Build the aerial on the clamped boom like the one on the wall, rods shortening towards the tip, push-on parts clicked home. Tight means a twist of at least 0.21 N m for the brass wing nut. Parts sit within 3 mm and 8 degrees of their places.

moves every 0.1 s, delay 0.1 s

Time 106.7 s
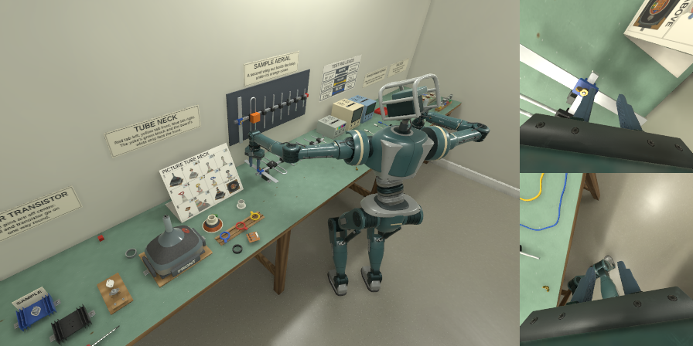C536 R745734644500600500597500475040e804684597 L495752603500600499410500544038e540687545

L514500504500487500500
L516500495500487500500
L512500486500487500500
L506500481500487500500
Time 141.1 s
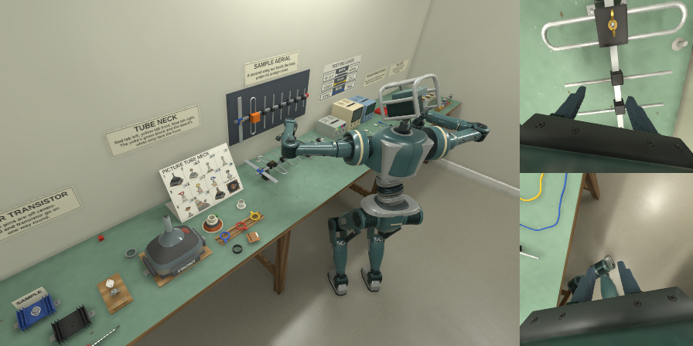C536 R745734644500600500597500475040e804684597 L551746632499600499462500593072e540688558

L548503527500495500500
L549502527500495499500e506507539
L548502527500495499500e509506541
L547501527501495500500e512506542
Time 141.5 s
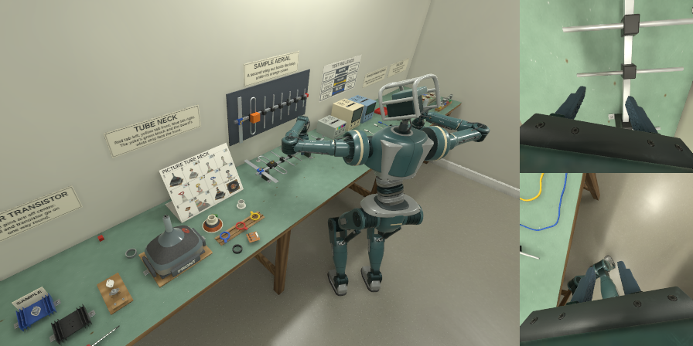C536 R745734644500600500597500475040e804684597 L568747641499600499456500590072e541691570

L548502527501495500500
L549502526500495500500
L548503526500495499500
L548503527500495499500
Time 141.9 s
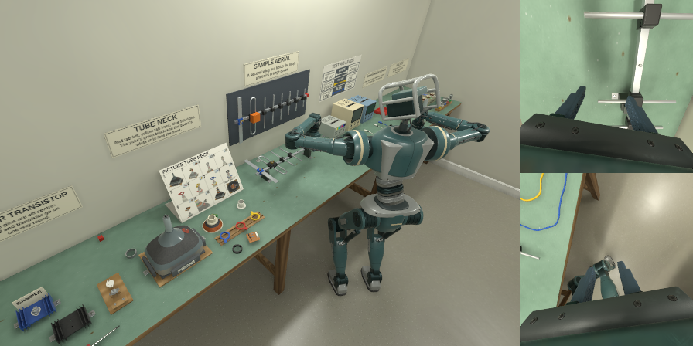C536 R745734644500600500597500475040e804684597 L591748654499600499449500586072e550695593

L547502527500495500500
L548502527501495500500
L548502526501495500500
L549502526500495499500
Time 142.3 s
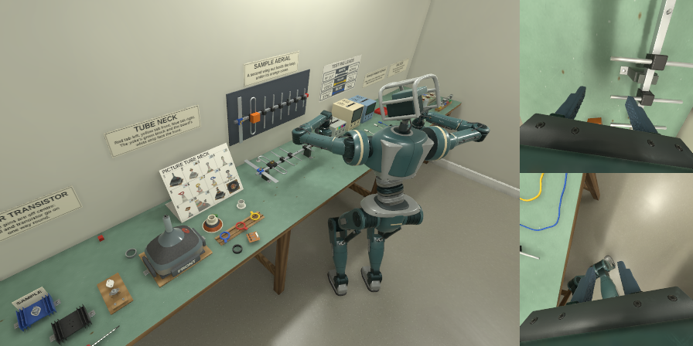C536 R745734644500600500597500475040e804684597 L608749664499600500443500582072e559697605

L549503527500495499500
L547505527501496500500
L546511526501496500500
L543520524501496500500
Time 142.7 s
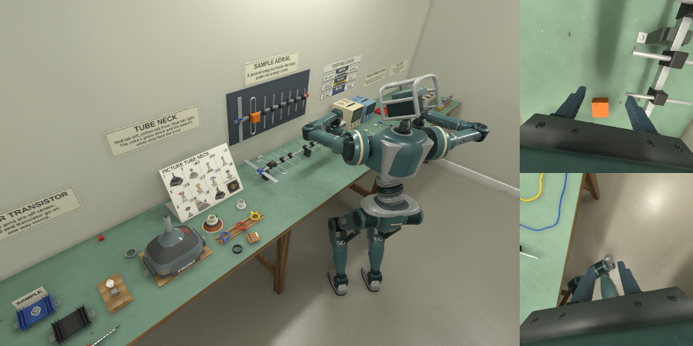C536 R745734644500600500597500475040e804684597 L630751677499600499437500578072e580699622

L538527521501496500500
L531530517501496499500
L522528512
L513523508500499500500
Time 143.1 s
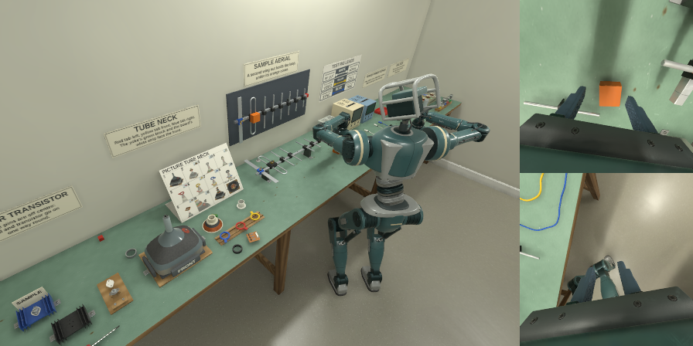C536 R745734644500600500597500475040e804684597 L644763684500600500433500575072e595704628

L506515504
hold
L499502500
hold
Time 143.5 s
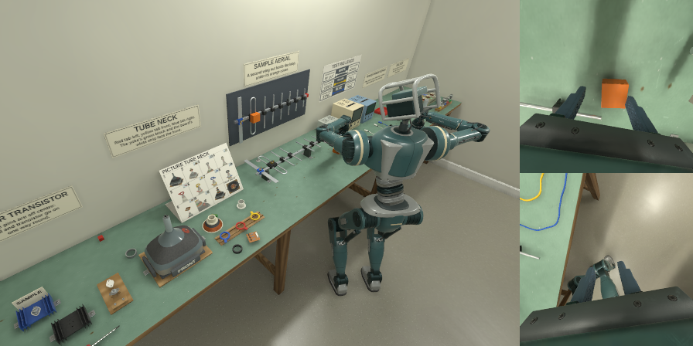C536 R745734644500600500597500475040e804684597 L646767685500600500433500574072e598705628

hold
hold
L499500502500497500496
L498501504500494500500
L498501506500493500500
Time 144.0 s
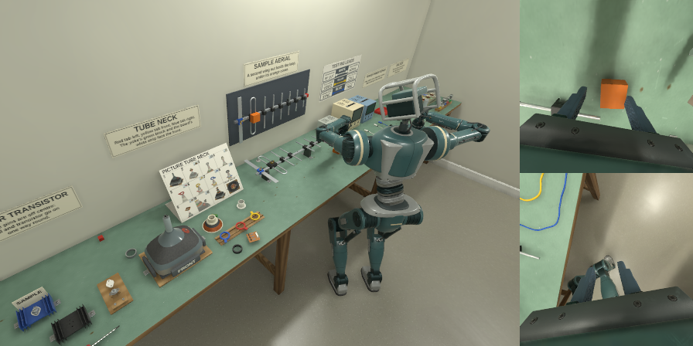C536 R745734644500600500597500475040e804684597 L645767685500600500431500573068e598706628

L498501506500493499500
L498501506500492499500
L497504506500492500500
L498510505501494500500
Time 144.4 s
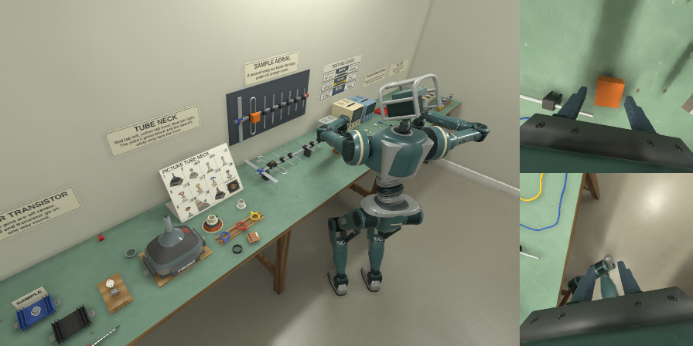C536 R745734644500600500597500475040e804684597 L644767688500600500424501565068e599706628

L499517503501496500500
L499518501500498500500
L500515501
L500508500
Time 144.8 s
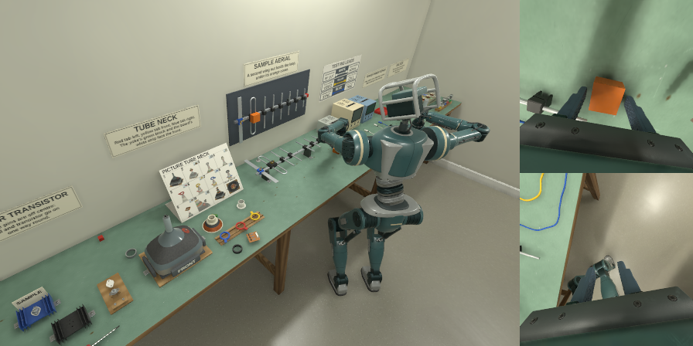C536 R745734644500600500597500475040e804684597 L644774689500600500421500561068e601708628

L500504500
hold
L500500500500500500472
hold
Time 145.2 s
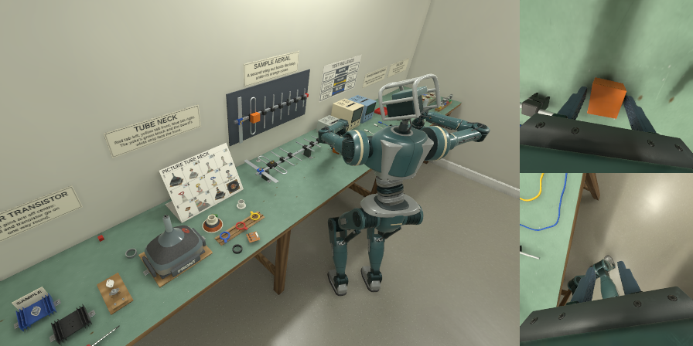C536 R745734644500600500597500475040e804684597 L644775689500600500421500561062e602709628

hold
hold
hold
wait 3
L499489499
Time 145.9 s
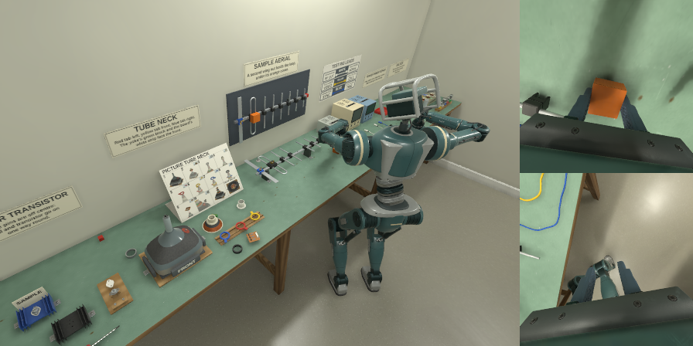C536 R745734644500600500597500475040e804684597 L644775689500600500421500561049e602709628

L496477498
L491464495
L485457491500501500500
L479453486
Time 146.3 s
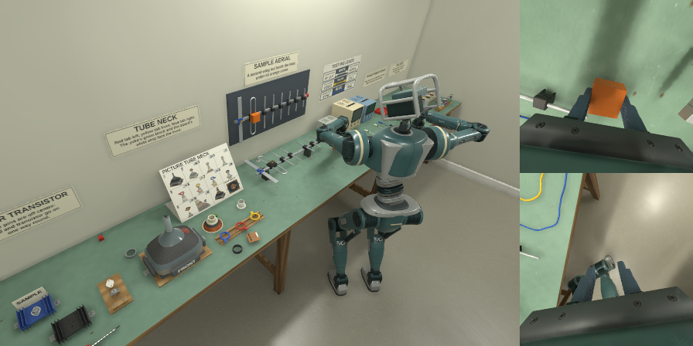C536 R745734644500600500597500475040e804684597 L642767688500600500421500561049e598705628

L473456483
L465467478499501500500
L457478474499502500500
L452489471499503500500
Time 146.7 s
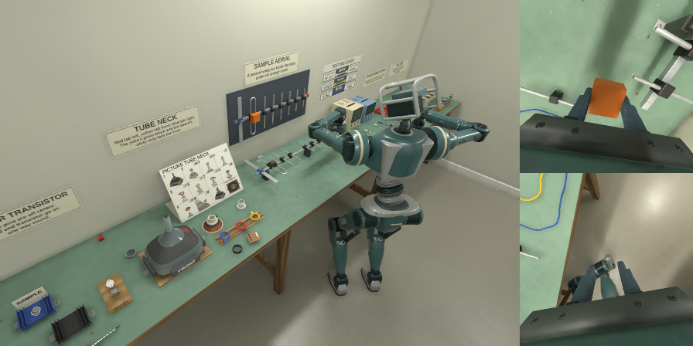C536 R745734644500600500597500475040e804684597 L629748680500600501422500562049e578698621

L452496471
L450499470499502500500
L451499471500502500500
L451499471500502500500
